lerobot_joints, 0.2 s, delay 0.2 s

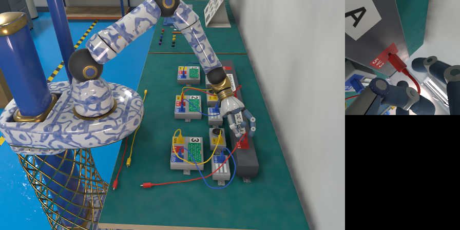R joints -31 55 -20 101 -69 40 138, 606 -51 100, 39 -71 -59, 36 -47 81, 34, tips 0 29 102, 20 11 146, -20 12 146. Torso joints 588. Base. Camera 400 -826 780, -5 79 -61, 100 5 -2
{"j1.pos": -31.5, "j2.pos": 55.3, "j3.pos": -20.4, "j4.pos": 100.9, "j5.pos": -69.3, "j6.pos": 39.5, "j7.pos": 138.0, "grip.pos": 24, "thumb_x.pos": 0.0, "thumb_y.pos": 28.5, "thumb_z.pos": 102.4, "index_x.pos": 20.5, "index_y.pos": 10.8, "index_z.pos": 146.1, "middle_x.pos": -20.0, "middle_y.pos": 11.6, "middle_z.pos": 146.3, "t1.pos": 588.4, "forward.pos": 0.0, "left.pos": 0.0, "turn_left.pos": 0.0}

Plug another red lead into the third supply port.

{"j1.pos": -31.4, "j2.pos": 55.2, "j3.pos": -20.5, "j4.pos": 100.8, "j5.pos": -69.3, "j6.pos": 39.5, "j7.pos": 137.9, "grip.pos": 11, "thumb_x.pos": 0.0, "thumb_y.pos": 28.6, "thumb_z.pos": 102.3, "index_x.pos": 6.5, "index_y.pos": 3.8, "index_z.pos": 143.1, "middle_x.pos": -6.0, "middle_y.pos": 3.6, "middle_z.pos": 143.3, "t1.pos": 588.4, "forward.pos": 0.0, "left.pos": 0.0, "turn_left.pos": 0.0}
